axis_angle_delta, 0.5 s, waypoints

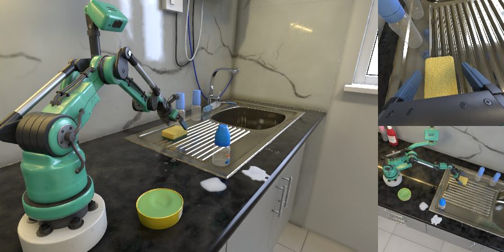R 245 502 47, 44 51 -74, 76 -65 0, 76. Camera 185 -375 342, 12 94 -32, 99 -12 2

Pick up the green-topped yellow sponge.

position: 0.2 0.3 -2.9; gripper: 6.8
